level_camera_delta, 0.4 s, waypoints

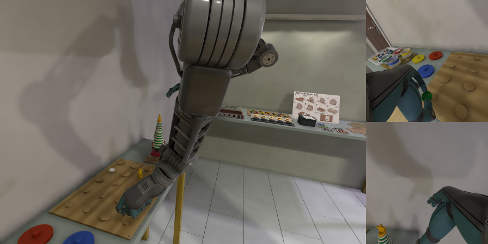R -29 214 1154, -44 79 -42, -86 -24 45, 96, tips 15 -12 123, 21 106 124, 4 106 125, -13 107 122. L -114 432 465, -17 96 22, 80 0 61, 10, tips 18 -29 107, 19 -64 108, 6 -45 63, -10 -42 56. Base. Camera 479, 2 30 95, 100 -7 0

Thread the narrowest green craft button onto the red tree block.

R500500500 L500435578501534499490t501490495i501510496m500500500r500500500 B500500500
